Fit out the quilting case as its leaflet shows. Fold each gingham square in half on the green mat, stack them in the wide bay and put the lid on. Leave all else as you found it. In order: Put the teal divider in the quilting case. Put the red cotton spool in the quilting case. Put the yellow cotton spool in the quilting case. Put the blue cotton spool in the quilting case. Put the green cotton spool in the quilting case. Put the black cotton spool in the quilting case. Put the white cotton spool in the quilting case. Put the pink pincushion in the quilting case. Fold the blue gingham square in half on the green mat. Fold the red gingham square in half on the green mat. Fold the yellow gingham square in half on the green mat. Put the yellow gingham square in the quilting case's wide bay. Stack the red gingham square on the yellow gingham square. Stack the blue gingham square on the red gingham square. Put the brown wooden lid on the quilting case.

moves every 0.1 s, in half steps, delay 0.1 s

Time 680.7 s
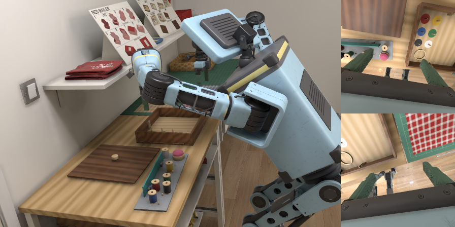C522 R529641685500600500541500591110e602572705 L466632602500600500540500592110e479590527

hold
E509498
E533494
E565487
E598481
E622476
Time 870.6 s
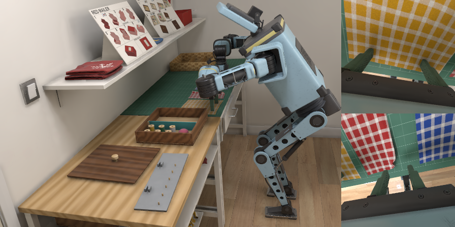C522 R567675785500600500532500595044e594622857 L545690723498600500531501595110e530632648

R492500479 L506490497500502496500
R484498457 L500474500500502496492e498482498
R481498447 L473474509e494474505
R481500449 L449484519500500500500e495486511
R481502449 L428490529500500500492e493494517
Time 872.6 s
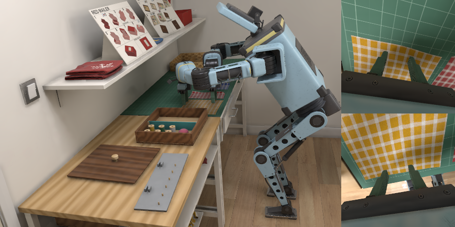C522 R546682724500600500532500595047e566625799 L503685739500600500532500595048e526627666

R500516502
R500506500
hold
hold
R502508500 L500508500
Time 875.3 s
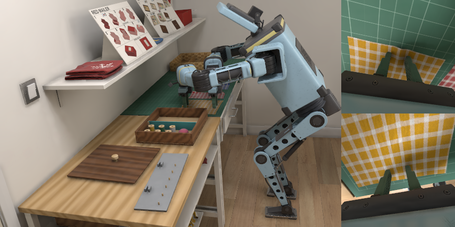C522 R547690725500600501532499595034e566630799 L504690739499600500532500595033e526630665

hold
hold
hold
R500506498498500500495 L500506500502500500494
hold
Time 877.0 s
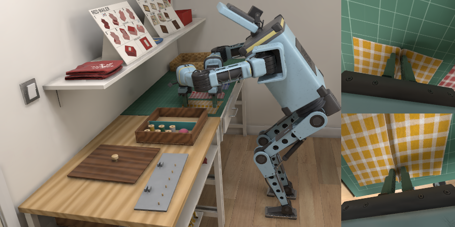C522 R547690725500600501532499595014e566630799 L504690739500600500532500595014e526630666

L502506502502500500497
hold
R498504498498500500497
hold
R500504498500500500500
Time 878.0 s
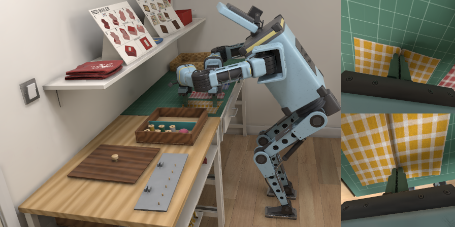C522 R546690725500600500532500595002e566630799 L504690739499600500532500595002e526630665

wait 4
R500496500 L500496498
R498486498 L500486496
R498474496 L498474496
R499468494 L499470494
R499466494 L499468494
R498468496 L497466494
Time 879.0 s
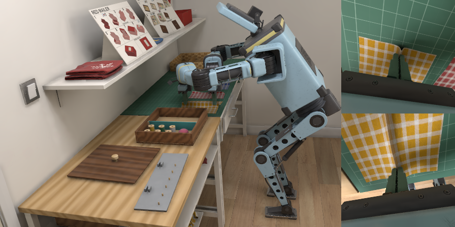C522 R546686724500600500532500595002e566628798 L504686738500600500532500595002e526628664

R498468496e497474494 L497466494
R500468496 L497466494
R500468496 L497466494
R500466496 L497468494
R497466494 L499468494
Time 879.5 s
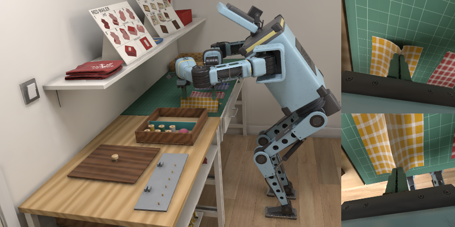C522 R546677723500600500532500595002e565622797 L503676737499600500532500595002e526624663

R497468494 L497466494
R500468496 L497466494
R500468496 L497470494
R498474496 L498474496
R500482498 L500482498
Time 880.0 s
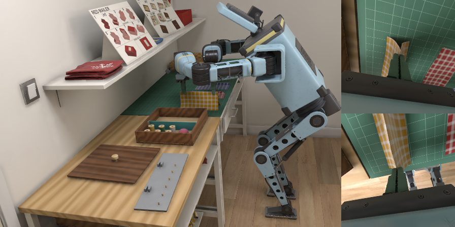C522 R545667722500600500532500595002e565618796 L502667735500600500532500595002e526620662

R503496508 L503494508
R506504520 L508504519e498494518
R509504529 L511506529
R511502533 L511500533500502500500
R513504535 L511502533
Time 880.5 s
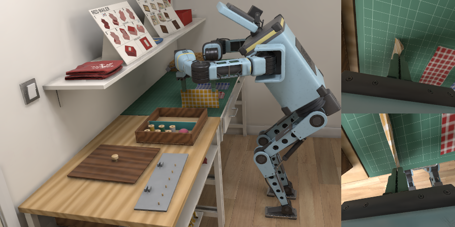C522 R546666725500600500532500595002e566617799 L504665738500600500532500595002e525618665

R511504535 L511506533
R511510533 L511512533
R511514529 L511516531
R509520527 L511520529
R509524527 L511524527
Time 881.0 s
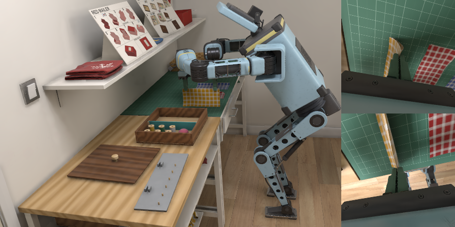C522 R550668734500600500532500595002e567619809 L507668747500600500532500595002e525619673

R509528527 L508526525
R508528523e507510528 L508528525
R508530521e506510524 L508530521
R508530521 L508532519
R506530520 L506530520
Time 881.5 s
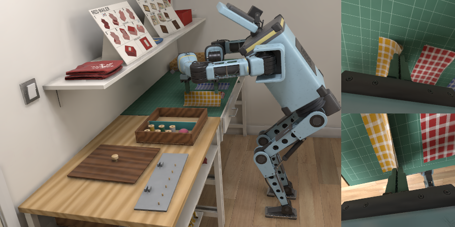C522 R552675741500600500532500595002e568623816 L509675754500600500532500595002e525623679

R506532518 L506532518
R505530516 L505530516
R505530514 L505530514
R503526514 L503526514
R503524512 L503524514
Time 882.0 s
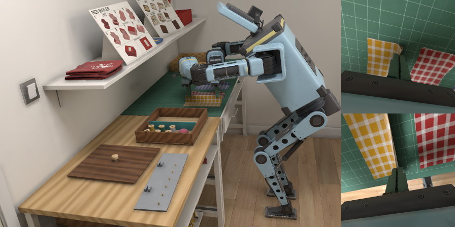C522 R554684745500600500532500595002e570628821 L511683759500600500532500595002e526627683

R503520510 L503520510
R503516508 L503516508
R503510506 L503510506
R502510504 L502510504
hold
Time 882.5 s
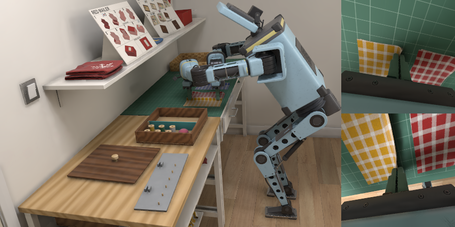C522 R554688748500600500532500595002e571630823 L511688762499600500533500595002e526629686

hold
hold
hold
R500500504500500500510 L500498504500500500510
R503498506500500500514 L503498506500500498514
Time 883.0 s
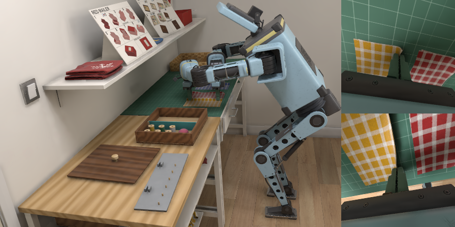C522 R554689748500600500532500595002e571631823 L511689762500600500532500595002e526630686

R503498508 L503498508
R503498508500500500507 L503498506500500500507
R503498508 L503498506
R501496508500500500506 L503498508500500500506
R501494506 L503496508
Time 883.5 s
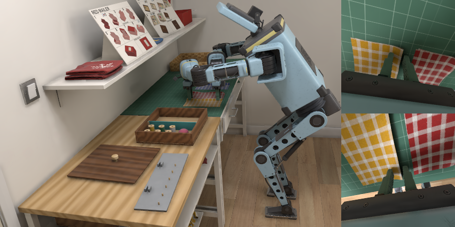C522 R555688750500600500532500595029e572631825 L512688764500600500532500595028e527629688

R502494504500500500505 L503494506500500500505
R502494504 L500492504
R500492504 L500492502
R500488502 L500488502
R500484500e498484500 L500484500
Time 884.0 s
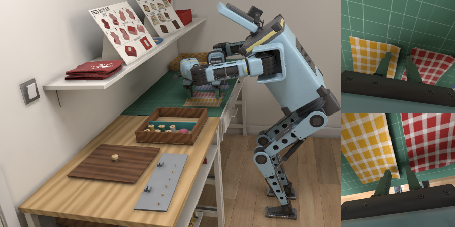C522 R555686751500600500532500595034e573630827 L513686765500600500532500595034e527629689

R500478498 L500478498
R500476498 L500474496
R500478498 L500478496
R500484498 L500484498
R500492498
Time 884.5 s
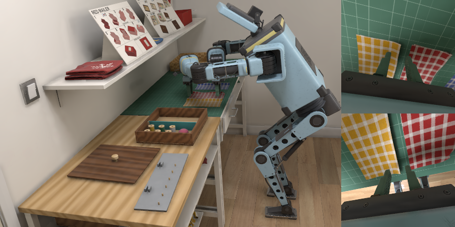C522 R555681751500600500532500595034e572626826 L512681764500600500532500595034e526626689

hold
hold
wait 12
R500506500 L500506500
R500514500 L500514500
R502522502 L502522498
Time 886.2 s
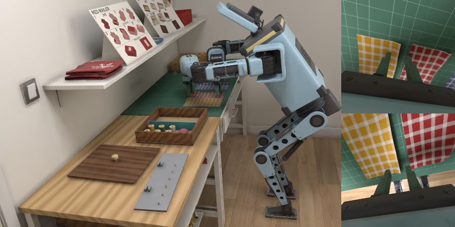C522 R555681751500600500532500595034e572626826 L513681764500600500532500595034e526626689

R502526502 L502524498
R502522500 L502522500
R502516500 L500518500
R502516500 L500516500
R500516500 L500516500
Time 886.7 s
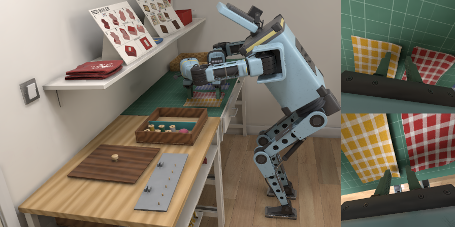C522 R556687751500600500532500595034e572629826 L513687764500600500532500595034e526629688

R498516500 L500516500
R500514500500500500496 L500514500500500500496
R500508498 L500508498
R500502496500500500492 L500504496500500500496
R497500494 L497500494
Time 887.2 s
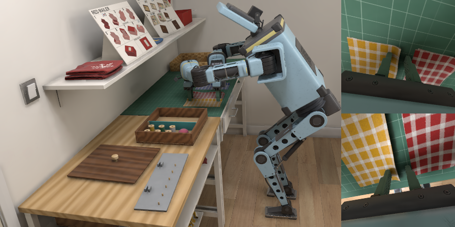C522 R556690751500600500532500595034e573631826 L513690764500600500532500595026e527630688

L498500496500500500495
R500500496 L498500496
R500500496500500500492 L500500496500500500496
R498500496 L500500496
R498500496500500500494 L498500496500500500495
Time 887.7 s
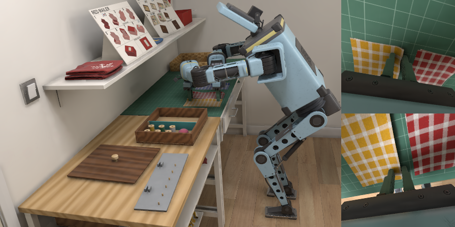C522 R555690750500600500532500595018e572631825 L512690763500600500532500595017e527630687

R498500496 L497500494
R499500494500500500497 L497500494500500500497
R499500494 L500500496
R498500496500500500497 L500500496500500500497
R498500496 L498500496
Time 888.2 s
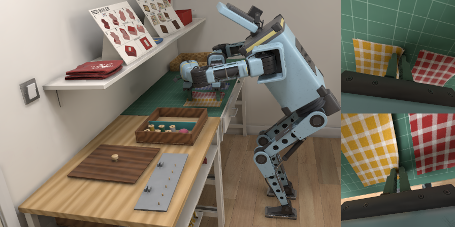C522 R555690748500600500532500595002e572631824 L512690762500600500532500595002e526630686

R500500496500500500497 L498500496500500500497
R500500496 L498500496
R498500496 L500500496
hold
R500500498 L500500498
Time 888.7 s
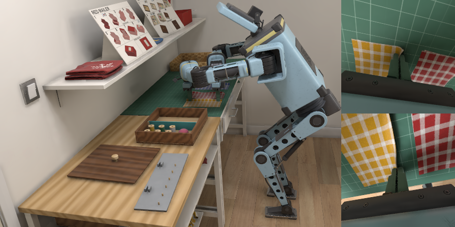C522 R555690747500600500532499595002e571631822 L512690761500600500532500595002e526630685

hold
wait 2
R500490500 L500490500
R500478500 L500480500
R500470500e498478504 L500468498
R500464500e498476504 L500464498
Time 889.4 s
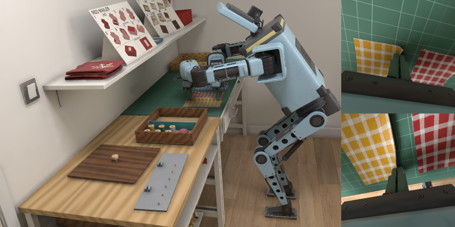C522 R555688747500600500532500595002e571630822 L511688760500600500532500595002e526629685

R500460498e498478502 L498460498
R500462498e498480502 L500462498
R500462498e498478502 L500462498
R500462498e498476498 L500460500
R500460498 L500460498
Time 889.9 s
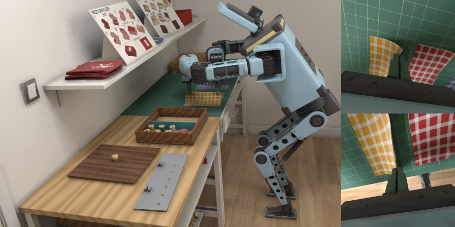C522 R554678747500600500532500595002e570624822 L511677760500600500532500595002e526624684

R498460498 L500462498
R500462498 L498462498
R500464500 L498462500
R500470500 L500468500
R498480498 L500480498
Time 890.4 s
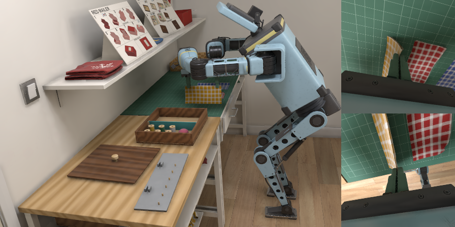C522 R554667746500600500532500595002e570618822 L511667760500600500532500595002e525619684

R491494493 L491496495
R483506489 L483508489
R477512492 L475512490
R471512495 L471512495
R470508499 L470508501
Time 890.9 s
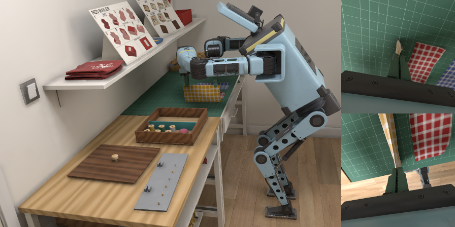C522 R551666745500600500532499595002e569618819 L508665758500600500532500595002e525618683

R468502505 L470502505
R468500507 L468500507
R468500507 L468500507500500502500
R470500505 L470500507
R472500505 L472500507
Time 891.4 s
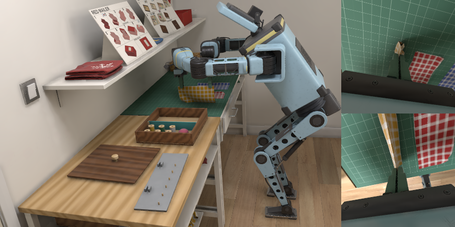C522 R543667746500600500532500595002e569618818 L500667759500600500532500595002e526618687

R482500504 L482500504
hold
hold
hold
hold
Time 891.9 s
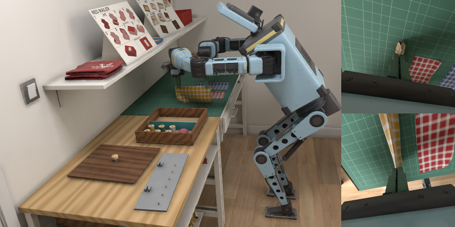C522 R539667746500600500532500595002e569618817 L496666760500600500532500595002e526618689

hold
B500502500
B500505500
L498500498 B500509500
B500514500
B500518500
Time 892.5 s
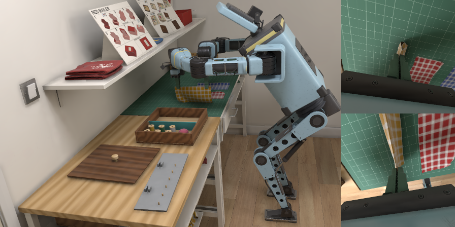C522 R538667744500600500532500595002e568618815 L495666757500600500532500595002e525618687

B500521500
B500524500
B500527500
B500530500
B500532500
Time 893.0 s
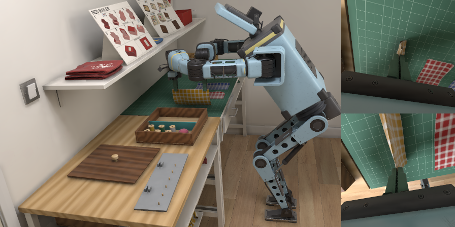C522 R534667732500600500532500595002e564618804 L491666745500600500532500595002e522618676

B500534500
B500536500
B500537500
B500538500
B500538501
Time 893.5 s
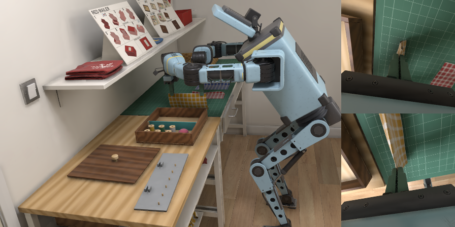C522 R527667713500600500532500595002e558618786 L484666726500600500532500595002e515618658

B500538501
B500537500
B500536500
B500535500
B500534500
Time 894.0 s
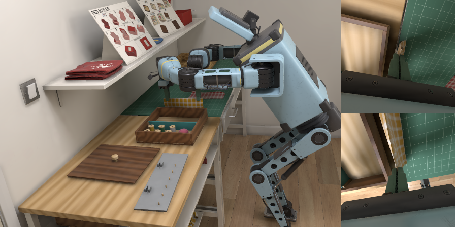C522 R521667694500600500532500595002e551618766 L478666707500600500532500595002e509618638

B500532500
B500529500
B500525500
B500522500
B500519500
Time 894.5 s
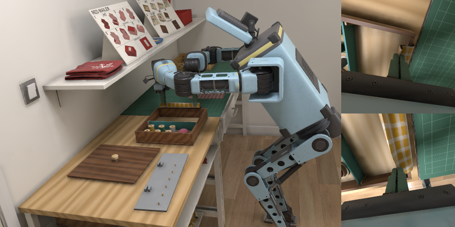C522 R516667678500600500532499595002e546618750 L472666691500600500532500595002e504618622

B500516500
B500512500
B500508500
B500504500
hold
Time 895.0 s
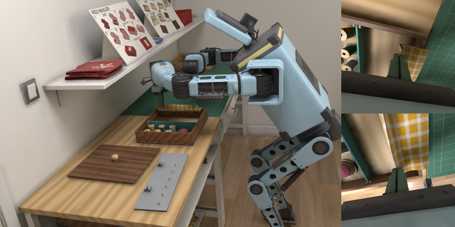C522 R513667672500600500532500595002e543618743 L470666685500600500532500595002e501618614

hold
hold
R498510496 L498510496
R495520494 L495520494
R495524492 L495524492
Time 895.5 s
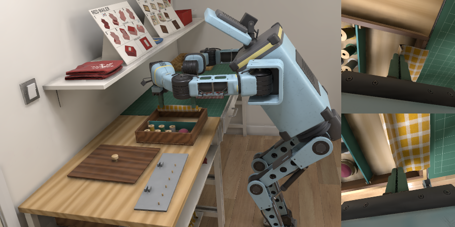C522 R513668671500600500532500595002e543619742 L470668684500600500532500595002e501618614

R495524492 L495524492
R495532486 L495532488
R492542483498500500500 L492542483
R492542481 L492544481
R492536481 L492536481
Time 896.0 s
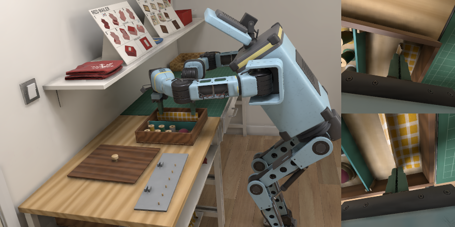C522 R512677668500600500532500595002e542624739 L468677681500600500532500595002e501623611

R494530480 L494528480
R494526480 L494526480
R494522480 L494522480
R492518481 L492518481
R494512480 L492514481
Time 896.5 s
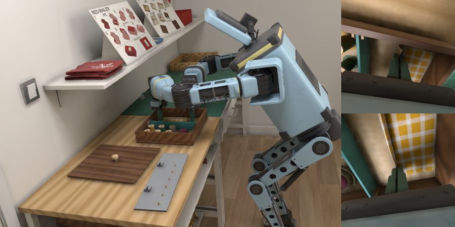C522 R510685663500600500532500595002e542628734 L467684676500600500532500595002e500627607

R494510482 L494510480
R494510482 L494510480
R493508485 L493510485
R497504490 L495504490
R500502496
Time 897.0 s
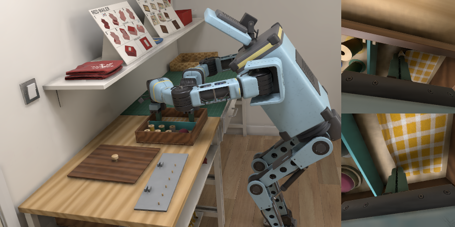C522 R508687658500600500532500595002e541630728 L465687671500600500532500595002e500628603

hold
hold
R498498496500500500510 L500500496500500500510
R497498492500500500516e497490490 L497498492500500500516
R497498488 L495498488
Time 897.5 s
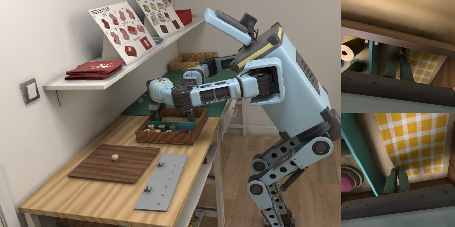C522 R508686657500600500532500595015e541630727 L465686670500600500532500595017e500628602

R497498488500500500504 L495496488500500500504
R497496492 L497496492
R497494494500500500504 L500494496500500500504
R498494496 L500494496
R498490496 L498492496
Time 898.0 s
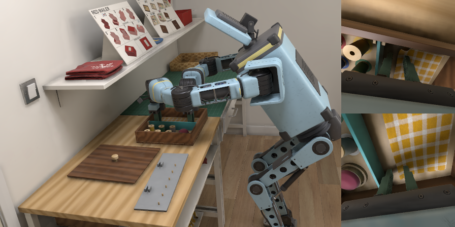C522 R507686655500600500532500595026e541628725 L464685668500600500532500595026e500628600

R500474500 L500476498
R502458504500500500503 L502458502500500500503
R505458508 L505458508
R507468511 L507468511
R507474513 L507474513
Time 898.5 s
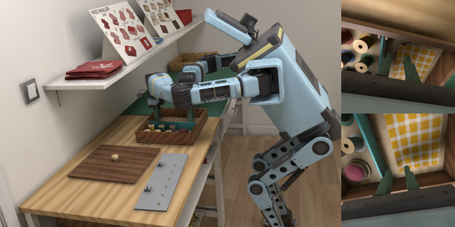C522 R508677656500600500532500595029e540625725 L465677669500600500532500595029e500624600

R507474511500500500505 L509474513500500500505
R509472511 L509472511
R507474511 L507474511
R505486506 L505484508
R502496502
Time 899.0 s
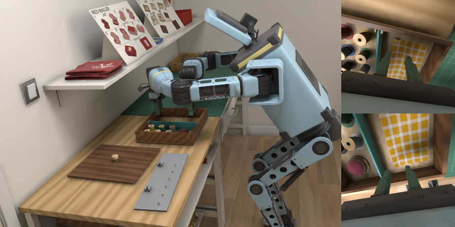C522 R510670659500600500532500595034e541621729 L467670672500600500532500595034e500621602

hold
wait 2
B500498500
B500495500
B500491500
B500488500
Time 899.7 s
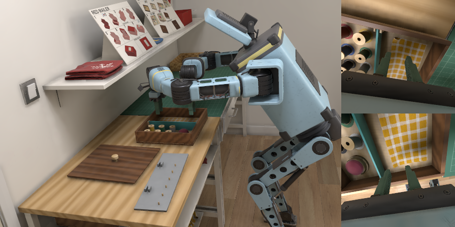C522 R510670659500600500532500595034e541621730 L467670673500600500532500595034e500620603

B500486500
B500484500
B500481501
B500478501
B500476500
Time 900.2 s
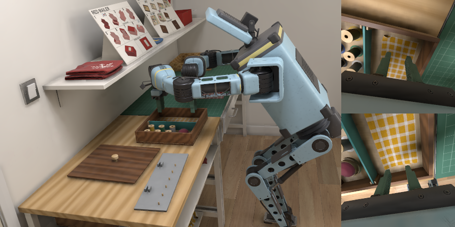C522 R513670667500600500532500595034e543621738 L470670680500600500532500595034e503620611

B500474500
B500472500
B500470500
B500468500
L500500500 B500467501
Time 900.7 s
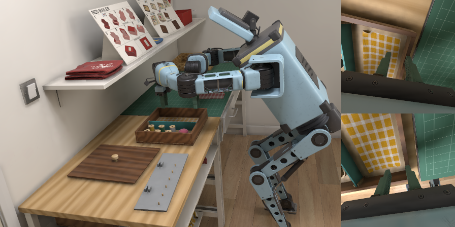C522 R518670681500600500532500595034e548621752 L474670694500600500532500595034e507620625

B500465501
B500464501
B500463500
B500462500
B500461500
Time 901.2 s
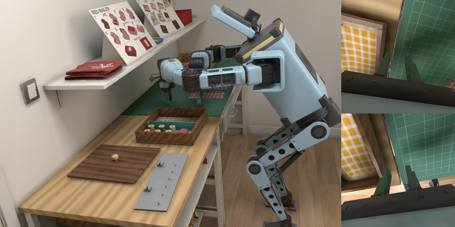C522 R524670699500600500532500595034e554621770 L480670712500600500532500595034e514620643

B500461501
B500461501
B500461501
B500460500
B500461500
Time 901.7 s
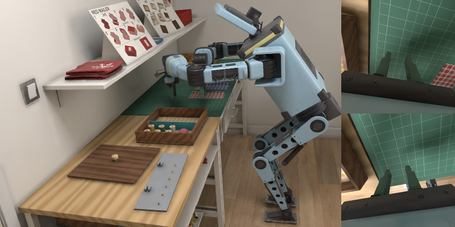C522 R530670719500600500531500595034e561621790 L487670732500600500532500595034e521620663

B500461501
B500462501
B500464500
B500465500
B500466501
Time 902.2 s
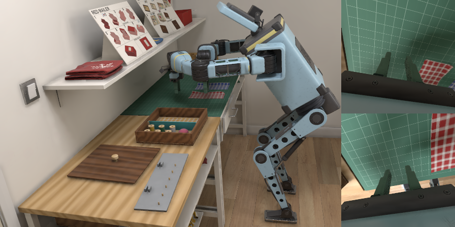C522 R537670739500600500531500595034e567621810 L494670752500600500531500595034e527620682

B500467501
B500469500
B500471500
B500473500
B500475500
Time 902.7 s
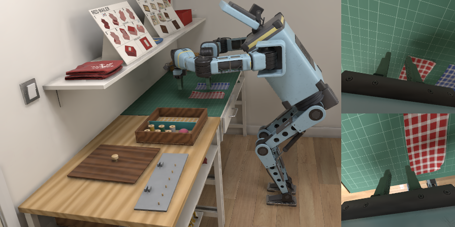C522 R543670756500600500531500595034e573621826 L499670768500600500531500595034e533620699

B500478500
B500480501
B500482501
B500485500
B500488500
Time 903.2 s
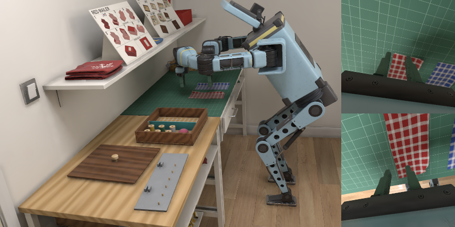C522 R546670767500600500531500595034e576621838 L503670779500600500531500595034e537620710

B500490500
B500493500
B500496500
hold
hold
